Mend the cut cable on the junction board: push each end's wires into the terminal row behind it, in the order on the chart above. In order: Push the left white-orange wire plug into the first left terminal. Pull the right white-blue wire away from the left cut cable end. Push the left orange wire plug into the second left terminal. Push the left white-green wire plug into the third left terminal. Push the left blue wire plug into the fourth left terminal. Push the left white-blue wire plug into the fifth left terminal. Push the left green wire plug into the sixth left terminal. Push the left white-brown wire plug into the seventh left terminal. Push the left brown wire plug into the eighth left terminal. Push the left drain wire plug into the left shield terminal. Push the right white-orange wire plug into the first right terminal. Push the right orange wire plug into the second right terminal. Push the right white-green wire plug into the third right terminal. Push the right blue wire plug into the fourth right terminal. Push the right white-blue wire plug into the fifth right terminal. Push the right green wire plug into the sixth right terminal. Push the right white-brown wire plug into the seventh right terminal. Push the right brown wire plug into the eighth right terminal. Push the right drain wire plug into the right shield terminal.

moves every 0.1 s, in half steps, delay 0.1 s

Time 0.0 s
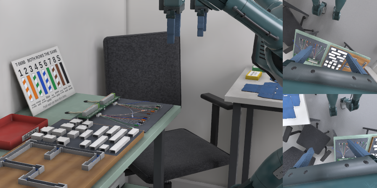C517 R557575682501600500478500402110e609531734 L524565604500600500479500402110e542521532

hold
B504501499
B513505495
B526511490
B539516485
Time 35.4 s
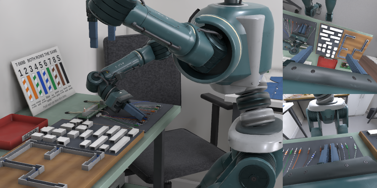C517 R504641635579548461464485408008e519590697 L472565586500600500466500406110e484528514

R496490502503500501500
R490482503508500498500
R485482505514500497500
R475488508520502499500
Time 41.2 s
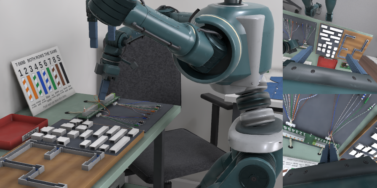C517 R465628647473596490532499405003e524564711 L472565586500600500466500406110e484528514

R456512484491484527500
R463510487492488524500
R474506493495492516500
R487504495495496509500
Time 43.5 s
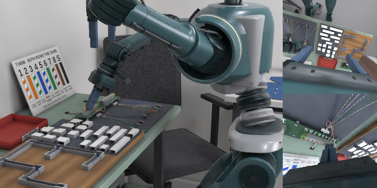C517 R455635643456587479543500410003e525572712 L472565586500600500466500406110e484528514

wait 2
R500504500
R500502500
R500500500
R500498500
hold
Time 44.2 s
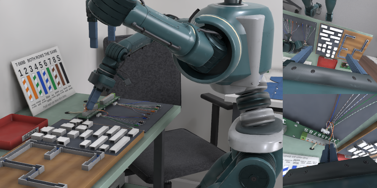C517 R455635643456587479543500410003e525573712 L472565586500600500466500406110e484528514

R500498500500500500510
R500498500501500502507
hold
hold
hold
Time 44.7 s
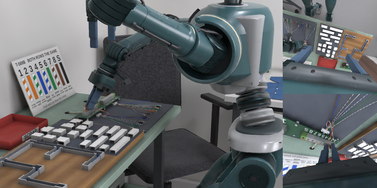C517 R455635643456587479543500410010e525572712 L472565586500600500466500406110e484528514

hold
R505490502503504492500
R510480502505510484500
R513474498506518477500
R518476496508522471500
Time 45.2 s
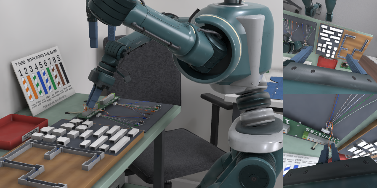C517 R456633643460590482540500408010e524570711 L472565586500600500466500406110e484528514

R522482491507522470500e469470464
R524488486507522468500
R523494484504522467500
R525496483504522467500
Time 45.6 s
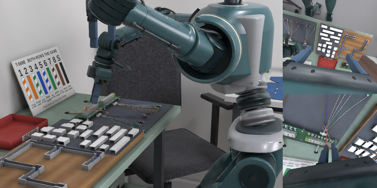C517 R460629642478597492525498403010e518565704 L472565586500600500466500406110e484528514

R525494483503522470500
R524494481503522470500
R522496482505522469500
R522498482505522469500
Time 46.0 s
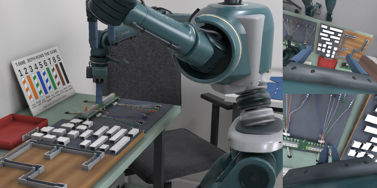C517 R465628638499600497508497400010e513564697 L472565586500600500466500406110e484528514

R524498481502522468500
R524502481498522470500
R522506482496520469500
R522510482494520470500
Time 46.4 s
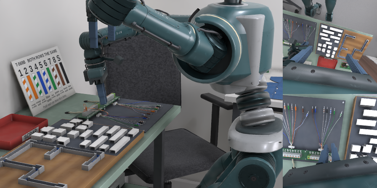C517 R470628634522598497492499400010e510566690 L472565586500600500466500406110e484528514

R521512483492522470500
R522514485490522471500
R522514482489522470500
R522514482491522469500
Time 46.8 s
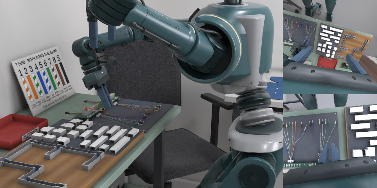C517 R475630631541590487476497403010e509571686 L472565586500600500466500406110e484528514

R522514482491522469500
R522514482489522470500
R521516483490522471500
R520516486489522472500
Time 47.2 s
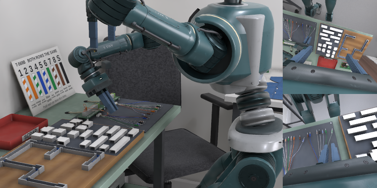C517 R480633627557578474460498408010e509578684 L472565586500600500466500406110e484528514

R520516486487522473500
R520516486485520474500
R516516488488516479500
R512512492490514485500
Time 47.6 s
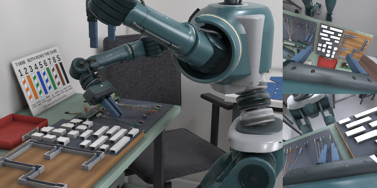C517 R484636624566563458447499415010e511586684 L472565586500600500466500406110e484528514

R506508495493510490500
hold
R502502499
R502500499500500500500
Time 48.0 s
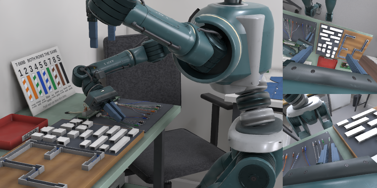C517 R486638623567555450441500420010e513590684 L472565586500600500466500406110e484528514

R500500500
hold
R502500499
R512502492498500496500
R522504485496500493500
